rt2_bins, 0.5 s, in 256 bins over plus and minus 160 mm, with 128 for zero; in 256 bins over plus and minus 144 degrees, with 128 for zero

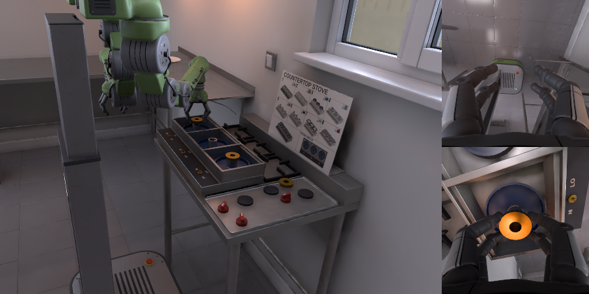R 429 240 112, -1 0 -100, -97 24 1, 38, tips 19 -27 146, 18 27 146, -18 27 146, -18 -26 146. L 90 454 120, 0 0 -100, 100 6 0, 60, tips 18 38 147, 18 -38 146, -18 -38 146, -18 38 146. Base. Camera -189 -1215 728, 41 80 -43, 90 -44 5

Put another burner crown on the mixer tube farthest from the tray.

0 128 128 121 128 128 128 208 128 128 128 128 128 128 128 128 128 128 128 128 128 128 128 128 128 128 134 128 128 128 128 128 128 128 128 128 128 128 128 128 128 128
